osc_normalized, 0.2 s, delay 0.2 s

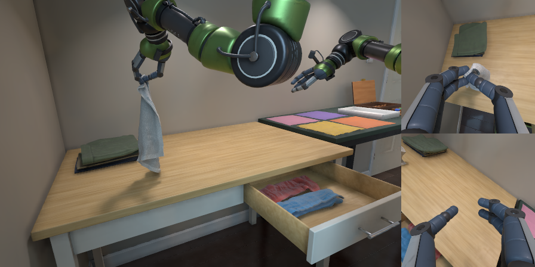R 515 -183 1112, 74 39 -55, 63 -69 36, 36, tips 0 -27 145, 12 26 147, -12 26 146. L 554 419 1174, 62 30 -73, 10 -95 -31, 0, tips 0 5 142, 12 -6 145, -12 -5 145. Base. Camera -201 533 1184, 90 -36 -26, -38 -92 -5

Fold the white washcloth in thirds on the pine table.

[0.000, 0.000, 0.000, 0.000, 0.000, 0.000, 0.43, 0.000, 0.000, 0.000, 0.000, 0.000, 0.000, 0.000, 0.000, 0.000, 0.041, -0.128, 0.041, 0.132, -0.028, -0.167, 1.00, 0.000, 0.000, 0.000, 0.000, 0.000, 0.000, 0.000, 0.000, 0.000, 0.000, 0.000, 0.000]
